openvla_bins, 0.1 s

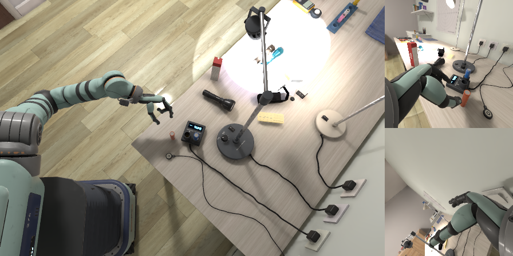R 2 411 353, 20 -95 24, 98 21 -1, 81, tips 13 -10 103, 18 89 104, 3 90 105. L -101 -35 863, 37 85 38, -88 45 -16, 25, tips 12 -13 104, 13 -65 105, 5 -36 62. Camera 1546, 1 -31 -95

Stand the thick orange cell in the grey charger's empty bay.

128 128 128 128 128 128 255 128 128 128 128 128 128 128 128 128 131 136 132 128 128 128 70 128 127 128 128 129 128 128 128 128
